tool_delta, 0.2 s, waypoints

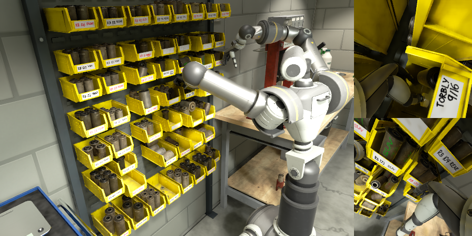R 277 286 1408, 0 100 0, -56 0 83, 81, tips 13 -10 103, 18 89 104, 3 90 105, -11 90 102, -24 88 86. L -20 411 1401, -61 75 26, 22 48 -85, 16, tips 12 -19 104, 13 -59 105, 5 -37 62, -8 -33 55, -18 -33 50. Camera 1619, -2 39 92, 100 5 0

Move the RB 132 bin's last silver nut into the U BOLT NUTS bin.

R500500500 L500502498505497498500t500500500i500500500m500500500r500500499l500500499
